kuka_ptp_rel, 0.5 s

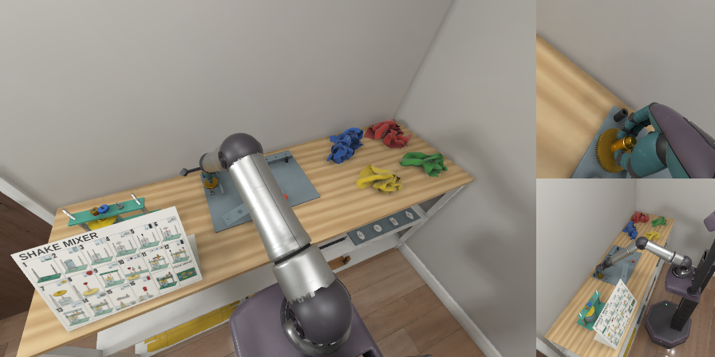R joints -7 69 6 63 -44 14 46, 752 128 46, 0 0 -100, 100 2 0, 13, tips 15 32 124, 24 60 125, 6 60 125, -10 40 61, -21 40 55. Torso joints 810. Base. Camera 16 126 833, 61 -25 -75, -37 -93 0

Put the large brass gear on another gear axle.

PTP_REL {A1 0.84, A2 -2.75, A3 1.58, A4 1.25, A5 0.45, A6 1.76, A7 -1.46}
GRIP(0.2)
SET_thumb({thumb_x 0.2, thumb_y 1.6, thumb_z -0.3})
SET_middle({middle_x -0.3, middle_y -1.0, middle_z 0.0})
SET_ring({ring_x 0.1, ring_y 1.2, ring_z -3.1})
SET_little({little_x -0.5, little_y 1.3, little_z -2.4})
